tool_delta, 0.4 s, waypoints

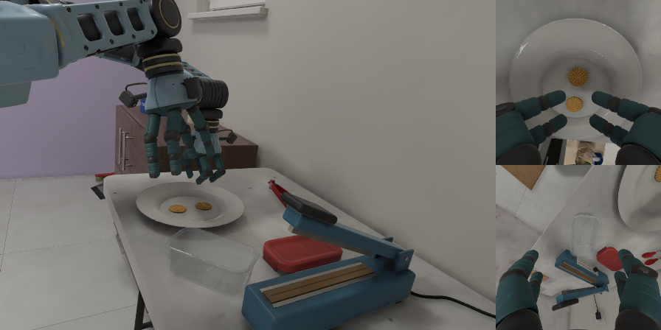R -82 169 532, 32 94 -11, 29 1 96, 112, tips 19 -64 131, 19 64 131, -19 64 131, -19 -64 131. L -78 308 792, 0 100 0, 60 0 -80, 30, tips 19 23 111, 19 -23 112, -19 -23 112, -19 23 112. Camera 387, 4 30 95, 99 -14 0

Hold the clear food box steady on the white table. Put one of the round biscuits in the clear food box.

R562526586501478504499t500500500i500499500m500499500r500501500 L500500543500500500508t500504501i500495499m500495499r500505499
